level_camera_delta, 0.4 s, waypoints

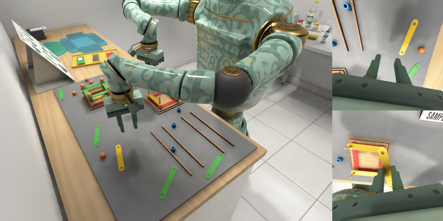R -74 431 781, 0 100 0, -82 0 58, 17. L -135 454 481, 0 100 1, -93 1 -36, 33. Base. Camera 550, -1 63 78, 100 2 0

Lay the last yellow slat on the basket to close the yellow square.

R519515492500537499492 L466524440500508501500 B500500500
